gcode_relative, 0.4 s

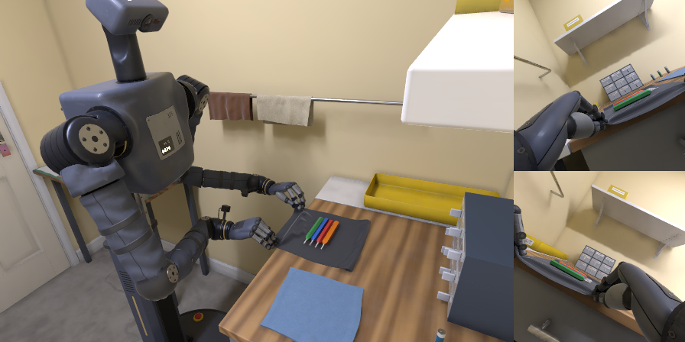R 368 80 147, 79 12 -60, 61 -8 79, 0, tips 12 44 125, 21 50 125, 2 49 126, -13 46 122, -28 49 110. L 410 276 147, 72 -35 -60, -61 10 -78, 0, tips 14 -44 125, 23 -52 126, 2 -48 126, -13 -47 122, -28 -49 109. Base. Camera 608 -653 768, -32 84 -44, 95 31 -8

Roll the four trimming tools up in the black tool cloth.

T1 G91 G1 X9.4 Y-4.4 Z29.4 A-0.1 B10.6 C1.3 S0.0
T2 G91 G1 X10.4 Y-0.4 Z28.5 A3.5 B9.9 C-1.3 S0.0
